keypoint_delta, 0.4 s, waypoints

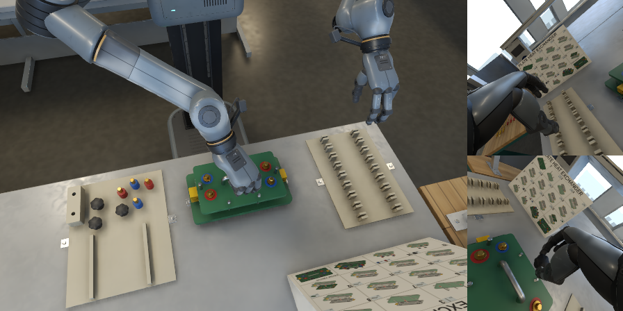R 34 648 306, -1 100 0, 64 1 -77, 14, tips 17 25 123, 25 65 125, 6 45 64, -14 43 57. L 342 563 482, 4 98 -17, -24 18 95, 67, tips 16 -5 124, 27 -88 125, 6 -88 125, -13 -40 67. Base. Camera 803, 1 86 52, 100 -2 0

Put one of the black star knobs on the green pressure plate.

R545527500510500488494500512t503515497i499486496m500500500r500500500 L500500500499500504501499496t500500500i500500500m500500500r500500500 B500500500
